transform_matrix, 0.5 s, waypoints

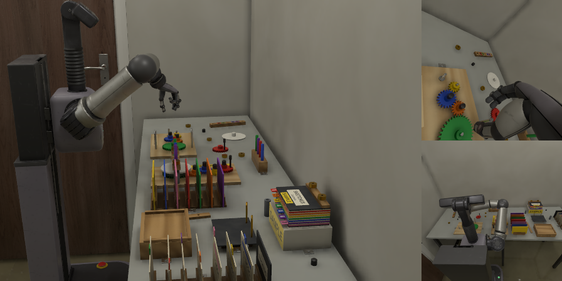R 380 144 170, 0 0 -100, 87 49 0, 35, tips 13 16 105, 20 63 105, 6 63 105, -8 34 56. Base. Camera 299 -1821 655, 12 95 -30, 99 -13 -1
matrix: -0.494 0.869 -0.001 0.380 0.869 0.494 0.001 0.144 0.001 0.000 -1.000 0.170; gripper: 0.035; thumb: 0.013 0.016 0.105; index: 0.020 0.063 0.105; middle: 0.006 0.063 0.105; ring: -0.008 0.034 0.056
base: 0.000 0.000 0.000

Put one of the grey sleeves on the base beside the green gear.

matrix: -0.495 0.869 0.000 0.380 0.869 0.495 0.003 0.143 0.003 0.001 -1.000 0.170
base: -0.003 -0.129 0.004
